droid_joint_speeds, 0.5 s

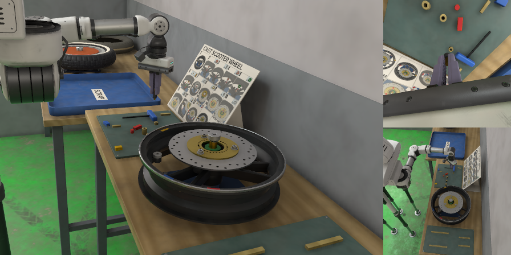R joints -91 93 84 98 86 95 127, 627 353 143, 0 0 -100, -73 69 0, 6. Torso joints 635. Base. Camera 249 -801 541, 38 83 -40, 92 -38 8

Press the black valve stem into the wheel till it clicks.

[-0.05, 0.04, -0.13, 0.64, -0.14, 0.04, -0.08, 1.00, 0.000, 0.000, 0.000, 0.000]
